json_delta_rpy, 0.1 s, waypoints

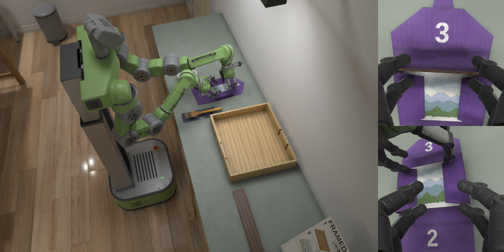R 575 19 70, 67 19 -72, 1 -97 -25, 44, tips 18 -30 147, 18 30 146, -18 34 148, -18 -29 147. L 678 66 37, 13 2 -99, 7 -100 -1, 80, tips 18 48 147, 18 -48 147, -18 -49 146, -18 48 146. Base. Camera 197 -1199 1429, 10 59 -80, 97 -25 -7

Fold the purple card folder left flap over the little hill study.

{"right": {"position": {"x": -46.2, "y": -19.1, "z": 15.0}, "rotation": {"roll": 13.5, "pitch": 24.2, "yaw": -31.4}, "grip": 0.48, "thumb": {"thumb_x": 0.0, "thumb_y": -7.7, "thumb_z": 0.0}, "index": {"index_x": 0.0, "index_y": 8.5, "index_z": -0.1}, "middle": {"middle_x": 0.0, "middle_y": 4.3, "middle_z": -1.3}, "ring": {"ring_x": 0.0, "ring_y": -8.9, "ring_z": -0.1}}, "left": {"position": {"x": -0.1, "y": 0.1, "z": -7.9}, "rotation": {"roll": -0.6, "pitch": -0.3, "yaw": -0.1}, "thumb": {"thumb_x": 0.0, "thumb_y": 0.3, "thumb_z": 0.0}, "index": {"index_x": 0.0, "index_y": -0.4, "index_z": 0.0}, "middle": {"middle_x": 0.0, "middle_y": 1.0, "middle_z": 1.0}, "ring": {"ring_x": 0.0, "ring_y": -0.1, "ring_z": 0.4}}, "base": {"forward": 0.1, "left": 0.3, "turn_left": 0.0}}
